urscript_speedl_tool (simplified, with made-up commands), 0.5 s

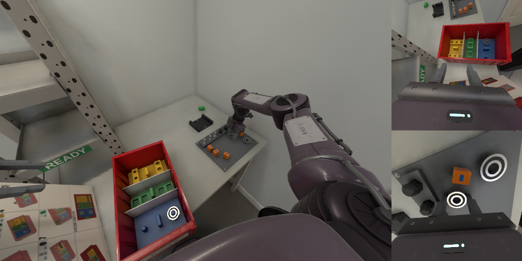R 236 630 579, -7 100 -4, 43 0 -90, 46. L -387 309 147, 46 77 45, 46 23 -86, 50. Base. Head -24 45. Camera 645, 0 71 70, 100 0 0

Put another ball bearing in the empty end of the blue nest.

right: speedl(in_tool([-0.116, 0.046, -0.164, 0.00, 0.00, 0.00]), a=5)
right: rq_move(170)
left: speedl(in_tool([0.001, 0.001, 0.000, 0.00, 0.00, 0.00]), a=5)
left: rq_move(140)
set_base([0.000, 0.000, 0.000])
set_head([0.00, 0.00])
